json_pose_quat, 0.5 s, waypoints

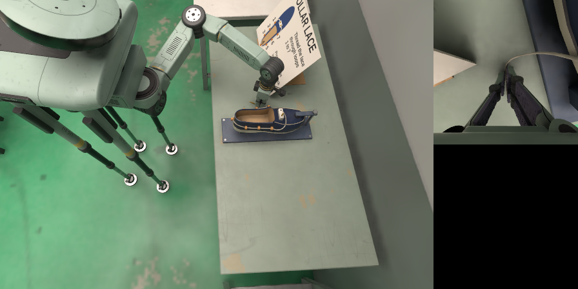R 673 165 20, -1 0 -100, -20 -98 0, 2. Base. Camera 560 -453 1024, -5 35 -93, 99 15 0
{"arm": {"position": [0.673, 0.165, 0.020], "rotation": [0.002, -0.995, 0.102, 0.003], "gripper": 0.002}, "base": [0.000, 0.000, 0.000]}

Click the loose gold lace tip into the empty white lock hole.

{"arm": {"gripper": 0.000}}
